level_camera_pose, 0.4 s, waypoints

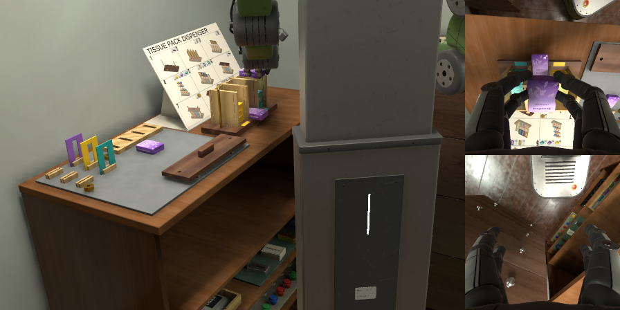R 370 523 1438, 0 100 0, -100 0 -2, 126, tips 18 -74 147, 18 74 147, -18 74 147, -18 -74 147. L 50 489 1727, -9 100 4, -51 -2 -86, 32, tips 18 24 147, 18 -24 147, -18 -26 147, -18 27 147. Base. Camera 672, -3 41 91, 100 7 0
R593631609500600500400500498126t500500500i500500500m500500500r500500500 L512622682491600504449498414032t500500500i500500500m500500500r500500500 B500500500

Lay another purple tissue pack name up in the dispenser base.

L514638683492600505452500412032m500502499r500497499
